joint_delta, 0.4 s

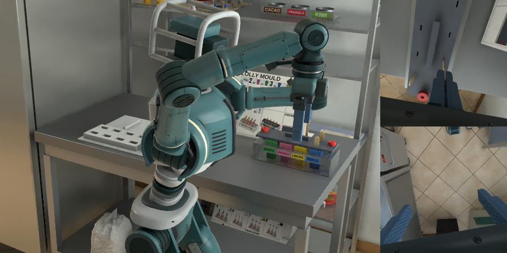R joints -16 141 43 82 -41 108 -153, 387 -294 492, 0 0 -100, 0 100 0, 110. L joints 94 12 84 89 86 95 68, 308 609 197, 1 0 -100, 17 99 0, 1. Torso joints 420. Base. Camera 520 -1452 930, -30 88 -36, 94 33 2

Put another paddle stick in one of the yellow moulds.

L492498506502505492501499 B500500500
